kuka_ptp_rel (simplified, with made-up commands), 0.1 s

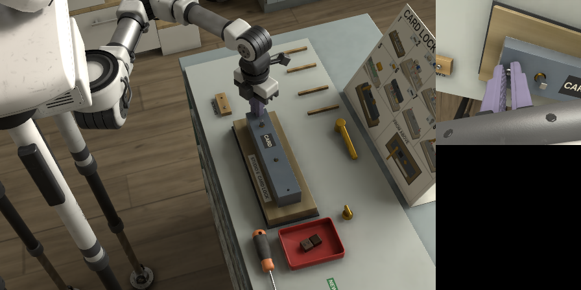R joints -71 92 85 129 85 92 92, 609 44 958, -1 0 -100, 49 -87 -1, 8. Torso joints 667. Base. Camera 374 -911 2013, 8 64 -77, 97 -24 -10

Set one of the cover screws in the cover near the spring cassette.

PTP_REL {A1 0.11, A2 0.04, A3 0.03, A4 -0.03, A5 0.04, A6 0.06, A7 1.14}
GRIP(0.0)
